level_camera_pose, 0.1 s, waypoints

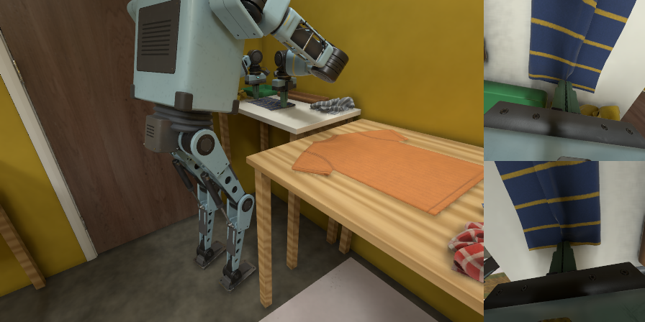R 185 308 1212, 0 100 1, 85 0 52, 0. L 61 308 1418, 0 100 -1, -86 0 -52, 2. Base. Camera 1127, -3 44 90, 100 6 0
R546577553500600501585500552000 L515577605500600499414500448002 B500500500

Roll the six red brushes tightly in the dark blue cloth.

R547577553500600500586499551002 L516577605500600500415500448003
